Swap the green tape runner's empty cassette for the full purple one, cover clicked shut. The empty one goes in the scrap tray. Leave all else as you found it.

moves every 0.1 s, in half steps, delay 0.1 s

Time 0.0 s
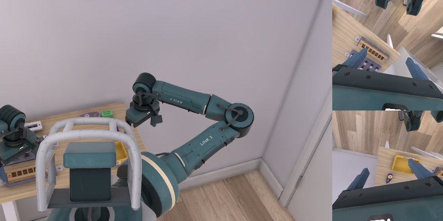C544 R505781510501600500432501427110e574729480 L416780464500600499432499427110e378722399

hold
B500499499
B500496497
B500492493
B500487489
B501483485
B501479483
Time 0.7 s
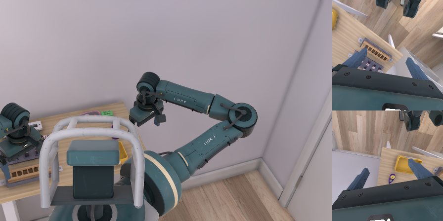C544 R510780512501600500430501428110e578729481 L419780468500600499430499428110e381722403

B501476480
B500472477
B500469474
B500466472
B500465470
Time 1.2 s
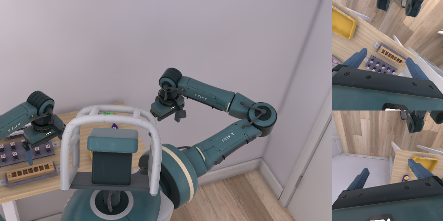C544 R528780519501600500425501434110e594729483 L435780482500600499425499434110e391722421

B500463469
B500461468
B501461467
B501461466
B500461467
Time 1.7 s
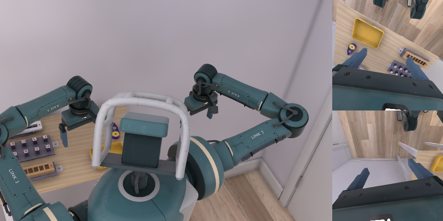C544 R557781527500600500418501443110e618729484 L460780501499600499418499443110e410722445

B500460467
B500462468
B500463469
B500466471
B501468473
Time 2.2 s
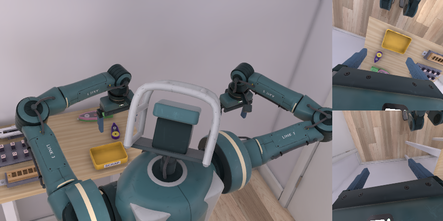C544 R588781532501600500412501453110e643729481 L488780517499600499412499453110e431722468

B501471475
B501473478
B500477481
B500481484
B500485487
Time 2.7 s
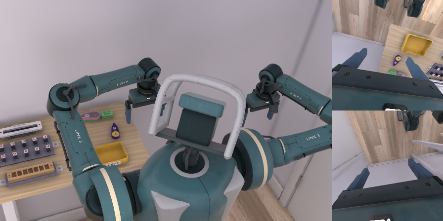C544 R610781533500600500408500461110e661729478 L510780527499600499408499461110e449722483

B500489491
B500493494
hold
hold
hold
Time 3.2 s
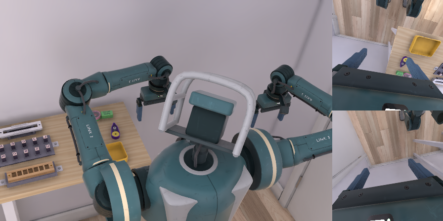C544 R618781533500600500407500464110e668729476 L518780530499600499407499464110e456722487

hold
hold
R484500501498506500500 L493500503500486500500
R467500504494512497493 L487502506500470500494
R452502507491516496500 L482502509500456500500
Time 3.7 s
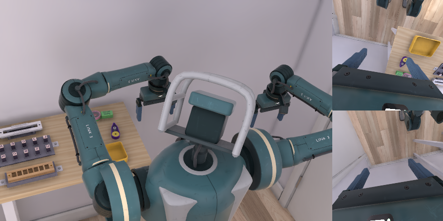C544 R617780533501600500406500465110e667730478 L517780530499600499408499461110e455722487

R443502510491520496500 L478502510500450500500
R441502509490522498494 L476502510500446500496
R446502508490520498500e457588587 L478502508500450500500
R452502507492516499500e464532560 L482502507500456500500
R456500504494514499500e471500543 L484500507500462498500
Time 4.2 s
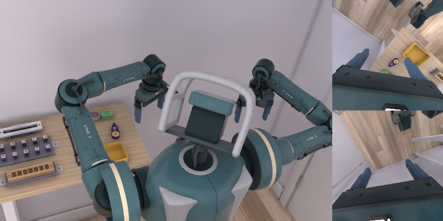C544 R603781535502599490402500482097e660754501 L512781533499600499433499426100e453721486

R459502502492514499500e474500538 L484500507500462498500
R458502504492514499500e472502538 L484502507500462500500
R446502508490518500494e463504546 L480504508500450500495
R419502511485528501500e441504562 L469504512498426500500e492486490
R394502512482536501490e425496571 L460504517498406500492
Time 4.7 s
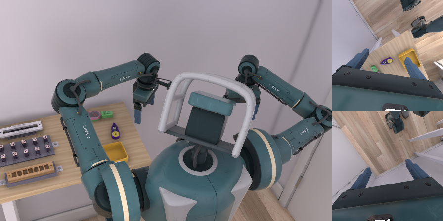C544 R591782536501598483400501496095e652754513 L507781535500600500466500406098e451720484

R384502512481540503500e424484565 L455504520500398500500
R384504512481540504494e426482555 L456504518500398500496
R383502514480540506500e428494547 L458502518500396500500
R383502516482540507494e427504541 L458504518500396500495
R383502516482540509500e424510536 L456506518500396500500
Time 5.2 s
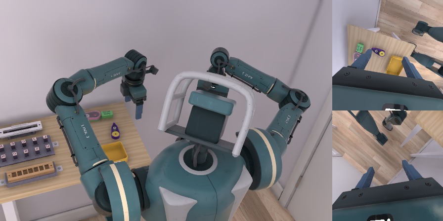C544 R562782540491594467405501530079e633752529 L497782539500600499552499415086e449717481

R381502516482540511494e429510529 L456504518500396498495
R381502516483540513500 L458506518500398500500
R379502518485540513494 L458506518500396500495
R380502520485540515500 L458508518500398500500
R380502520487540516494 L456508518498398500495
